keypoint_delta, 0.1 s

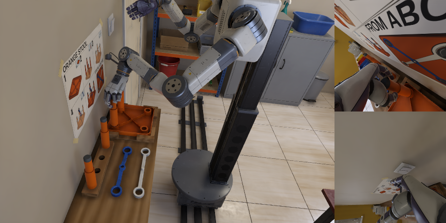R -96 294 1146, -3 -14 -99, -90 43 -3, 96, tips 15 -12 123, 21 106 124, 4 106 125, -13 107 122, -28 104 102. L -183 655 861, 0 100 0, 46 0 89, 34, tips 15 -22 125, 24 -71 126, 6 -71 125, -9 -40 66, -22 -39 58. Base. Camera 839, 6 62 78, 99 -10 0

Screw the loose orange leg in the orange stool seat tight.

R500500500 L500501500498499494504499507t500494500i499506500m500504500r500500500l500500500
